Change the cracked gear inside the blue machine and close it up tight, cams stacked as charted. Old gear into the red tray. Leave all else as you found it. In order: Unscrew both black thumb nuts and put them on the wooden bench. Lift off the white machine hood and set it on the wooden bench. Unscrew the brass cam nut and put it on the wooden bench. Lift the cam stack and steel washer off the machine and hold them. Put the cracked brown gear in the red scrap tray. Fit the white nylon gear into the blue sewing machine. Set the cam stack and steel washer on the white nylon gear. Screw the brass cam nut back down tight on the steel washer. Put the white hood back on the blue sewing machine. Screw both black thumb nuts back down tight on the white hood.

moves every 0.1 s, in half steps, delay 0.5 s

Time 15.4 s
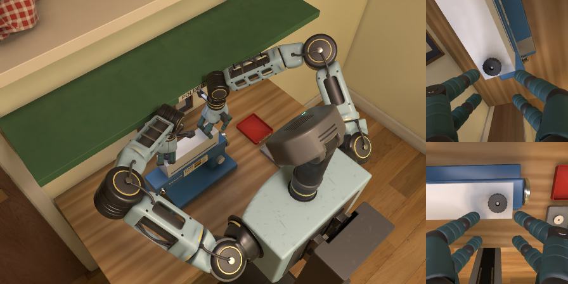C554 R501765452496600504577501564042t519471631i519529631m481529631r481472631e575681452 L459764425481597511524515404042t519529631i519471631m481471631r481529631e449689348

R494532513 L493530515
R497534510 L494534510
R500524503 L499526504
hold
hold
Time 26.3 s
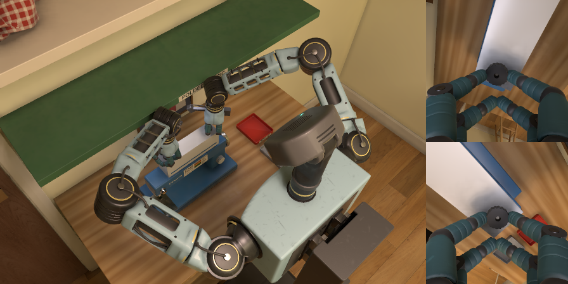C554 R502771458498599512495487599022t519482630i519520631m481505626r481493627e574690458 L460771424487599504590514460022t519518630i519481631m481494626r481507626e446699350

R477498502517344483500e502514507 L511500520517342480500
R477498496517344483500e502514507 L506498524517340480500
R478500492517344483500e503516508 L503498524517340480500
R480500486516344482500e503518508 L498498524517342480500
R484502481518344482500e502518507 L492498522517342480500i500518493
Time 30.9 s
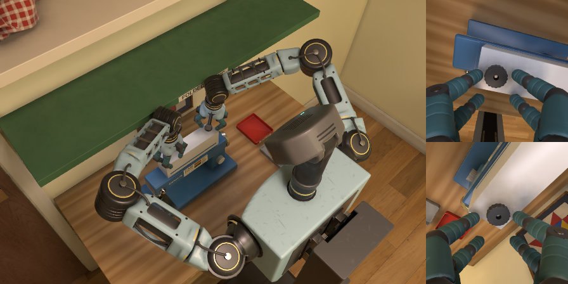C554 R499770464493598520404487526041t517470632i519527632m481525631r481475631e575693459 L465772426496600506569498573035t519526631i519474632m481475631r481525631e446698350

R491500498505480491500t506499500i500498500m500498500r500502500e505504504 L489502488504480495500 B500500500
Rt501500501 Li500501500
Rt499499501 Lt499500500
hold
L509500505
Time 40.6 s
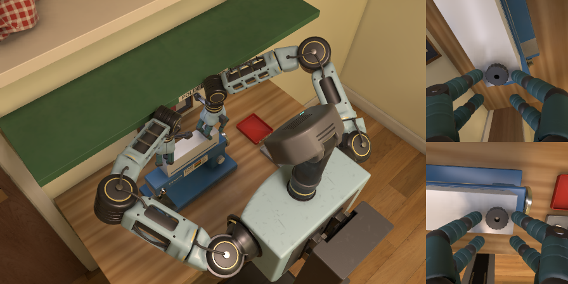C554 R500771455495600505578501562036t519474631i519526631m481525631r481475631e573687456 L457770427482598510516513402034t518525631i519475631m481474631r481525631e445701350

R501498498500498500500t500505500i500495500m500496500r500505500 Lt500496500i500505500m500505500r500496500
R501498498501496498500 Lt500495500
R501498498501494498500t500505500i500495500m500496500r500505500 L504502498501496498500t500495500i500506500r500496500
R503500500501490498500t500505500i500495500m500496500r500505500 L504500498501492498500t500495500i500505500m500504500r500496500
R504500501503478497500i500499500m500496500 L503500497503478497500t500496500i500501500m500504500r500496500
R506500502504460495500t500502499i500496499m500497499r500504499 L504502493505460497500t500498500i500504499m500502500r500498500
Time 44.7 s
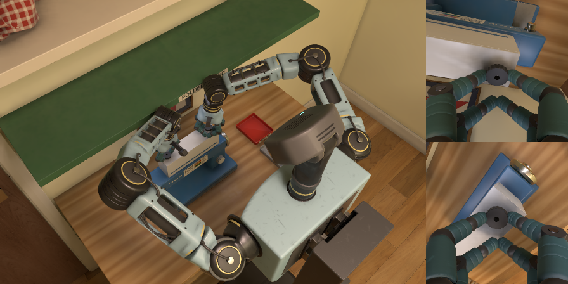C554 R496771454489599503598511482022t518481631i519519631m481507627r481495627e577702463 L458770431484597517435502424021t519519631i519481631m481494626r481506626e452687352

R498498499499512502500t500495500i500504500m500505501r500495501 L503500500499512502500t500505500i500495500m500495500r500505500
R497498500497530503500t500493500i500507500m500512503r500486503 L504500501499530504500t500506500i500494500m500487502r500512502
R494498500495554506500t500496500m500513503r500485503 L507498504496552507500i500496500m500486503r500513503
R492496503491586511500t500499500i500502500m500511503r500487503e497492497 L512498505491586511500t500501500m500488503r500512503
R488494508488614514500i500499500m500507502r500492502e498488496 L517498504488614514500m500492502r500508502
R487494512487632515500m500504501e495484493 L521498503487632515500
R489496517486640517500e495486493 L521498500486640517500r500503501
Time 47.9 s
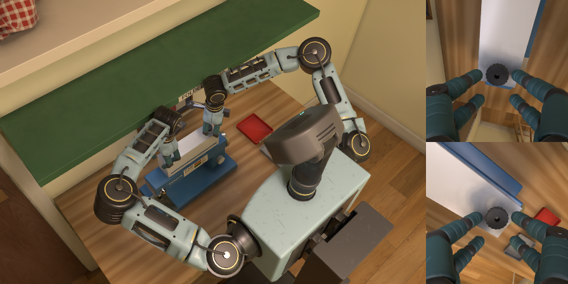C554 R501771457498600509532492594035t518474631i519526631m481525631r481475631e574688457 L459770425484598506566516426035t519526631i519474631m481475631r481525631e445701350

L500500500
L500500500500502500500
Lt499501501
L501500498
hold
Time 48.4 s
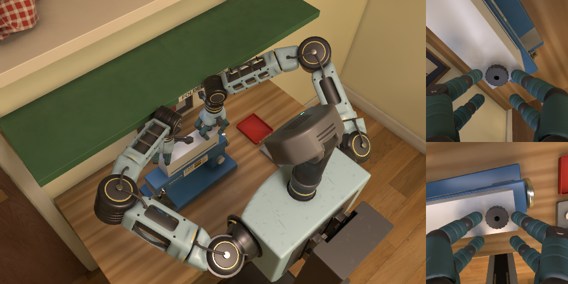C554 R499771454494600504587503549035t518474631i519526631m481525631r481475631e573686455 L457770428482598512498512401035t519525631i519474631m481475631r481525631e445701350

R503500500500498500500t500505500i500496500m500495500r500504500 Lt500495500i500505500m500504501r500495500
R503500500501496498500 L501500498500498500500t500494500
R503500500501494498500t500505500i500496500r500504500 L501500498500496500500t500494500i500505500m500504500r500495500
R503498500501492498500t500505500i500496500m500495500r500504500 L503500497501492498500t500495500i500505500m500505500r500495500
R504498501503478497500i500496500r500504500 L501500496504478498500t500496499i500505499m500505499r500496499
R507498504504460495500t500501500i500499500m500499500r500501500 L504500493505460497500t500492497i500512496m500511496r500490496
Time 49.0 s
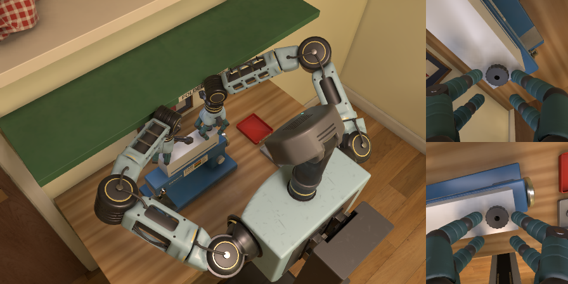C554 R499771454494600504588503547035t518474631i519525631m481525631r481475631e573686455 L457770428482598512497511401035t518525631i519474631m481475631r481525631e445701350

R510500506506430492500t500505498i500492498m500494498r500506498 L503502490508430494500t501488495i500519492m500517493r500484493
R512500510510398488500t500510496i500485495m500487495r500513495e502514510 L507502485510398488500t501487495i500520492r500485494
R514498515513372485500t500513495i500480492m500483493r500517493e501514508 L511502483513374485500t500486495i500521492m500511496r500489496
R511498518514358483500e501514508 L514502483514360483500m500506498r500494498
R509496521514352483500t500513496i500479492m500492497r500508497e503514508 L517502486514354483500
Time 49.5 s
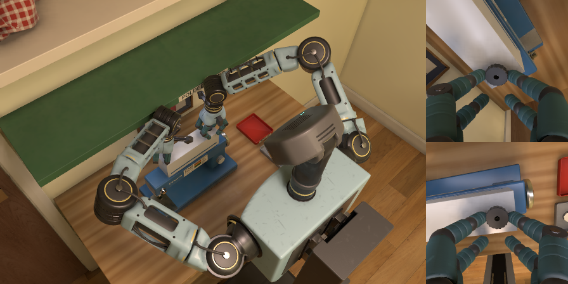C554 R499771454495600505584502554025t518480632i519521631m481518631r481481631e573686455 L457770428482598511504512401025t518520632i519479632m481482631r481518631e445701350

R505496522516352482500e503514508 L520502488514352483500
R497496521517352483500e502514507 L522500493516352485500
R493496520517352483500e501514508 L524500497516354485500
R489496519516350482500e502514507 L523500501514354483500
R484494515516350482500e502514507 L522500505516354482500e503492503
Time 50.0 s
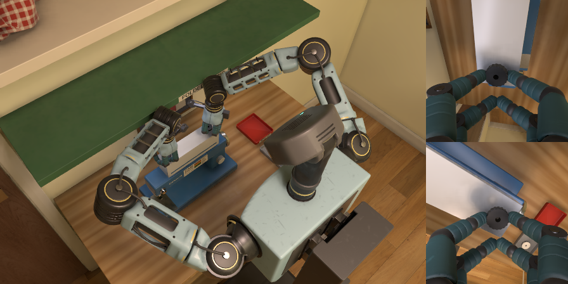C554 R501771457498600510522491597022t519482630i519520631m481506626r481493626e574688457 L459771425485599505572515432022t518519631i519480631m481494627r481506626e445701350

R482496511516352482500e502514507 L521500510516352482500
R479496506516352485500e502514507 L518498513516352482500
R479496500516352485500e503514508 L515498516516352482500
R479496497516350485500t500512496i500480492m500496498r500504498e503516508 L511496518516354482500
R480498493516350485500e502516507 L507496519516354482500
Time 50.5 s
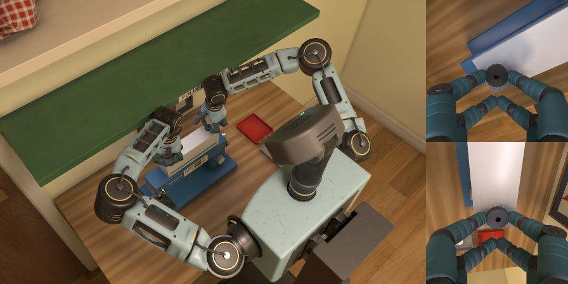C554 R500770461496598518426485566022t519482631i519520631m481506627r481493627e575691458 L463771424492600504596507528022t518519631i519481631m481494627r481506627e445700350

R482498487516350482500i500482493r500504499e502518507 L503496521516354482500
R485498484516352482500e502518507 L499496520516354482500
R488500480516352482500t500511496e502516507 L494496519516354482500
R493500478514352483500m500497498r500504498e502516507 L489496517516352482500t501487495i500518493r500495498
R497500476516350485500i500484494m500497499r500503499e502518507 L485494514516352485500
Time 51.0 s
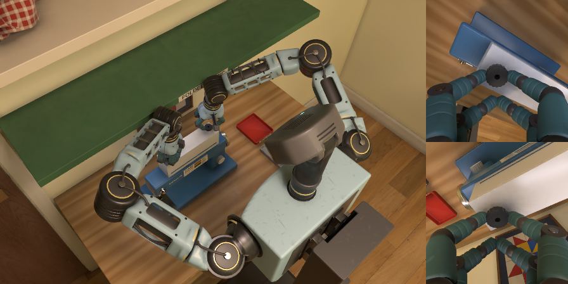C554 R496770462488597519406495467022t519482631i519520631m481506627r481493627e575694460 L466771427498600510525491596021t518519631i519481631m481494627r481506627e446698350

R504502477516350485500e503520508 L484494510516352485500
R507502477517350483500t499512496i501482493m500496498r500504498e502520507 L482496506516354485500
R510502479516352482500e500518506 L480496502517354483500
R513502482516352482500e499516504 L480498496516354482500
R517502486516352482500e499514504 L481496492516354482500
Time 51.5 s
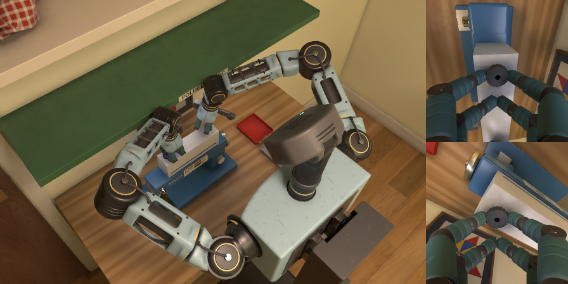C554 R493770459482598513481509402022t519481631i519519631m481506627r481493627e576697461 L465770431496598517429485569022t518519631i519481630m481494627r481506627e447695351

R520498488514350483500e499514504 L482494487516354482500t500487495i500520492r500494497
R518496492512374486500e500510503 L486492488512378486500
R512496495508420491500 L492494491508420491500
hold
Lt500489497i500517495m500503499r500497499
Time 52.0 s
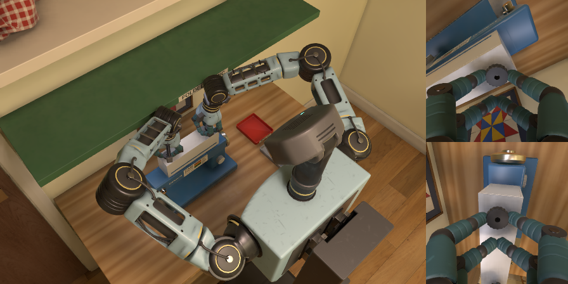C554 R494770455485599506576515436022t518482631i519520631m481506627r481493627e577700463 L461770433488597520404493474021t519519631i519481630m481494627r481507627e450691351

L501498498t500487496i500518493m500505498r500495498
Lt500491498i500513496m500499500r500501500
R504496498i500480492m500495497r500505497 L503494497500502500500t500494498i500509497m500496501r500504501
R511476491500508500500t501512496i500479492m500494497 L512476489500510500500
R521454476498522499500 L525456474498522499500m500497501r500503501
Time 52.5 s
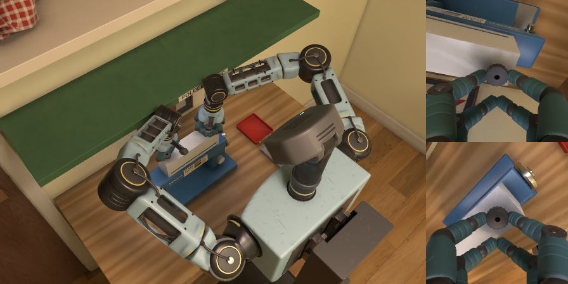C554 R497770453490599503599510497022t518482631i519520631m481506627r481493627e577702463 L458769431483597517439503421021t519519630i519481630m481494627r481506627e452687352

R548448444497554497500 L553450440496550499500
R577456410494584498500e538456493 L584456408494580498500
R597470386491612498500e543456492 L603472385491602498500t500493498i500512496m500502500r500498500
R604490381490626497500e542458491 L611488376491614498500t500491498i500514496m500504499r500496499
R594528399488636498500e526472494 L604520384490624499500t500490497i500516494m500505498r500495498
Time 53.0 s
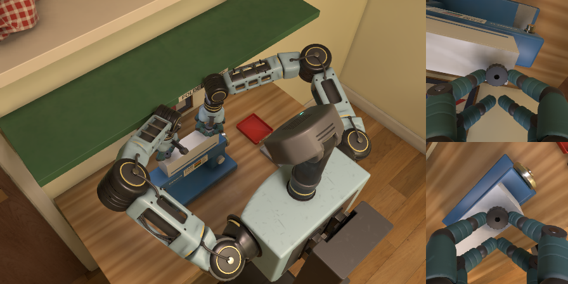C554 R497768453490599504599510495022t518482631i519520631m481506627r481494626e578701463 L459767430484597517438503422022t519519631i519480631m481491628r481510628e452686351

R576568426490640499500e504490495 L591556399492632501500t500489496i501518493m500506497r500494497
R552608458493638499500e480510502 L569598425493638499500t500488496i501520492m500506497r500494497
R531638485496632499500e458530506 L547630448494638500500t500487495i501521492m500506497r500494497
R517654501497622500500e444548507 L530650468496630499500
R511660509498616499500e440564509 L519662477498622499500i501521492
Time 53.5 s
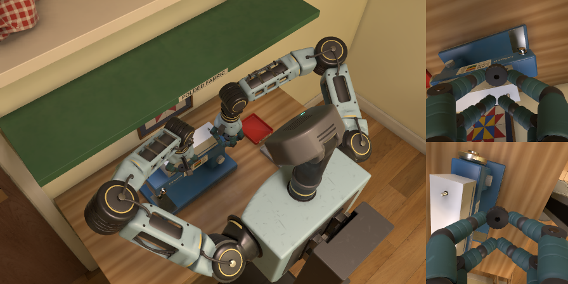C554 R513762435493600505576509436022t519482631i519520631m481506627r481493626e585693462 L477761411496598519405502470022t519518631i519480631m481492628r481508628e448684336

R509662511500612500500 L516666482500618500500e485602558
R508662512500610500500e456610512 L514668483501614498500e489616553
R507660514502608501500e470624511 L512664486503612500500e495624549
R505650512500602503500 L512658486502606501500
R507624511500588503500e499616502 L509632489502594501500e513606540
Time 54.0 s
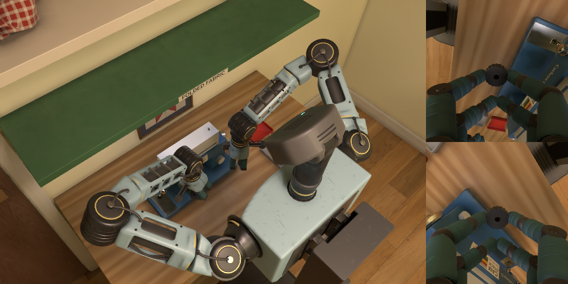C554 R521786429498600506494506400022t519482631i519520631m481506627r481493626e581695462 L488783399510599512419502559021t519518631i519480631m481494627r481506626e442694335

R506594508502570501500e504592498 L508602491502576501500e514584527
R506572505502546501500e501566496 L505576494502548501500
R503558503e494548492 L502562494
R503552500 L503552497t500488496i501521492
R500544500e498536493 L501546498500502500500i501521492
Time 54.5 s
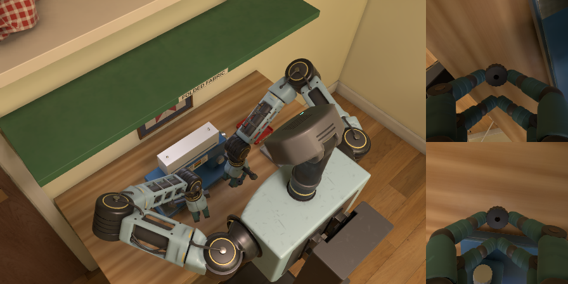C554 R522818431503600505428506431022t519482631i519520631m481506627r481493626e572716464 L491816396516599500484502599021t519518631i519480631m481494627r481506626e441716347

R500530500i501479491e504530495 L501532498t500490497i501518493m500503499r500497499
Lt500494498i502512496m500497501r500503501
Lt500495499i502510497m500496502r500504502
Li502512496m500497501r500503501
Ri501479492 Lt500493498i502514495m500501500r500499500
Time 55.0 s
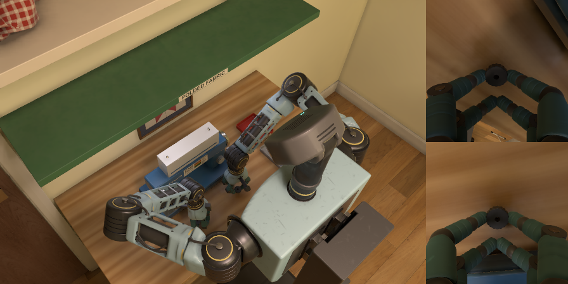C554 R523832432504600505412506452022t519482631i519520631m481506627r481493626e572730463 L491831395515599496512502599021t519518631i519480631m481494627r481506626e443729351

R501500498i501480492 Lt500491497i502516494m500504498r500497498
Ri501480492 L501500498500500500500t500490497i502518494m500505498r500495498
Ri501480492 Lt500489496i502520492m500506497r500494497
Ri501479492 Li502520492r500495498
Ri502479492 Li502519492
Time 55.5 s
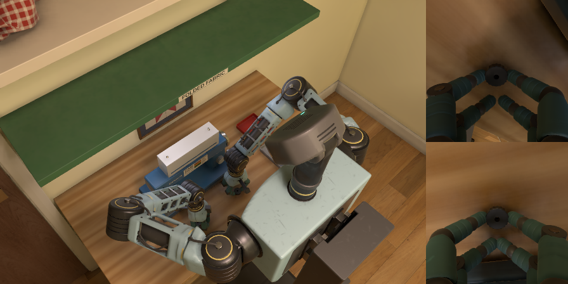C554 R523835432504600505412505452022t519482631i519519631m481506627r481493626e572733462 L491834395515599496512502599022t519518631i519480631m481491628r481509628e444732352

Rt499513496i502480492 Li502519492
Ri502480492 Li502519492
Ri502480492 Li502519493
Ri502480492 Li502519493
Ri502479492 Li502519493
Rt501512496i502480492 Li502518493
Rt500506498i500490497m500498499r500502499 Lt500495498i501509497m500502499r500498499
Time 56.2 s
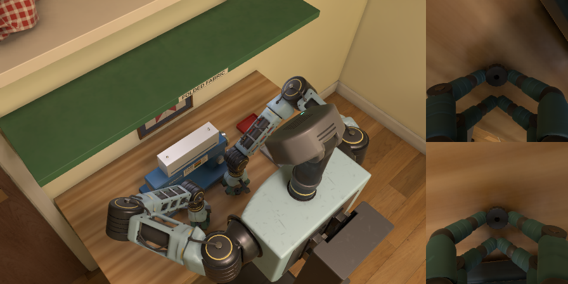C554 R523835432503600505412505452022t519482631i519519631m481506627r481493626e572733463 L491834395515599496512502599021t519518631i519480631m481494627r481507627e444732352

Rt500499500i500501500m500501500r500499500 Lt500501500i500499500m500499500r500501500e500510494
Rt500498500i500503500m500503500r500497500 Lt500502500i500498500m500498500r500502500
Rt500496500i500505500m500505500r500495500 Lt500504500i500496500m500496500r500504500
R503480500t500489499i500512500m500517502r500484502 Lt500512500i500489500m500484502r500516502
R506448500t500489500i500514501m500518504r500483504 Lt500527500i500476500m500470504r500530504
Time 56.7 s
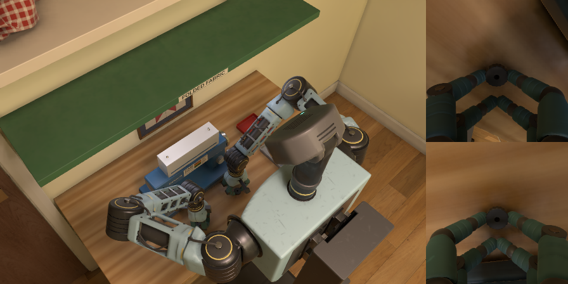C554 R523835432503600505412505452022t518481631i519519631m481506627r481493626e572733463 L491834395515599496512502599022t519518631i519480631m481494627r481507627e444732352

R513422503502524501500t500494500i500508500m500516503r500485503 L503480500t500531499i500480500m500470504r500530504e495502488
R526410509502562501500i500501500m500510502r500490502 L503450500t500527498i500487500m500478502r500522502e487484478
R538404514502600501500 L502412501499520502500t500506499m500488500e488460487
R547398519502626501500m500503501 L500380506496550507500t500494501m500494500r500506500e492432503
R554394520503640503500r500498501 L502358510495578512500t500491502e500414521
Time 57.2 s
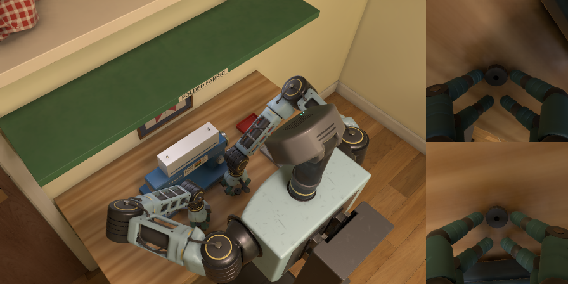C554 R523833432504600505412505452038t518473631i519527631m481516628r481484628e572733463 L491834395515599496512502599038t519526631i519472631m481485628r481516628e444733351

R557392522503646503500 L502344513494596516500t500494501m500498500
R559390524504648501500m500501500e597458504 L501338514496604517500e510434519
R559390524503648500500e595458497 L501334514497610519500e517402517
R558388521504648498500e593460490 L496338523500618518500e523400517
R558390521503648497500e592464484 L492346538503628521500
